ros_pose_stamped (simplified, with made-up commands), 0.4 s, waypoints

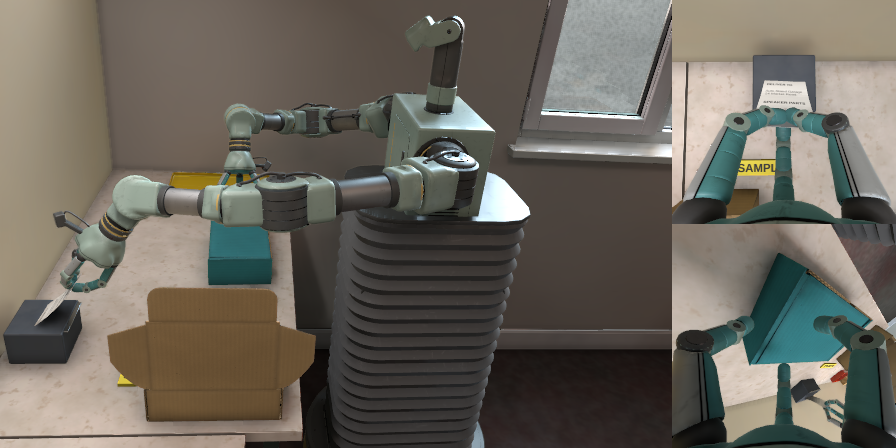R 480 -216 885, -2 47 -88, -3 88 47, 76, tips 0 -46 147, 40 23 147, -40 23 146. L 793 258 933, 57 -1 -82, 39 -87 29, 0, tips 0 9 144, 6 -1 142, -6 -4 143. Base. Camera 441 1312 1627, -14 -88 -46, -99 11 8
right_pose: {position: {x: 0.4797, y: -0.2157, z: 0.8855}, orientation: {x: 0.019, y: -0.970, z: -0.241, w: 0.005}}
right_gripper: {position: 0.0761}
right_thumb: {thumb_x: 0.0000, thumb_y: -0.0463, thumb_z: 0.1465}
right_index: {index_x: 0.0398, index_y: 0.0229, index_z: 0.1469}
right_middle: {middle_x: -0.0398, middle_y: 0.0231, middle_z: 0.1465}
left_pose: {position: {x: 0.7931, y: 0.2577, z: 0.9332}, orientation: {x: 0.923, y: 0.238, z: 0.290, w: 0.082}}
left_gripper: {position: 0.0000}
left_thumb: {thumb_x: 0.0000, thumb_y: 0.0094, thumb_z: 0.1442}
left_index: {index_x: 0.0058, index_y: -0.0007, index_z: 0.1417}
left_middle: {middle_x: -0.0062, middle_y: -0.0045, middle_z: 0.1427}
base: {forward: 0.0000, left: 0.0000, turn_left: 0.000}

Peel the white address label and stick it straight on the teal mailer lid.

right_pose: {position: {x: 0.4804, y: -0.2156, z: 0.8850}, orientation: {x: 0.019, y: -0.970, z: -0.241, w: 0.006}}
right_gripper: {position: 0.0767}
right_thumb: {thumb_x: 0.0000, thumb_y: -0.0464, thumb_z: 0.1465}
right_index: {index_x: 0.0405, index_y: 0.0233, index_z: 0.1462}
right_middle: {middle_x: -0.0405, middle_y: 0.0227, middle_z: 0.1464}
left_pose: {position: {x: 0.7940, y: 0.2583, z: 0.9822}, orientation: {x: 0.924, y: 0.238, z: 0.289, w: 0.081}}
left_thumb: {thumb_x: 0.0000, thumb_y: 0.0024, thumb_z: 0.1412}
left_index: {index_x: -0.0013, index_y: 0.0005, index_z: 0.1387}
left_middle: {middle_x: 0.0009, middle_y: 0.0007, middle_z: 0.1385}
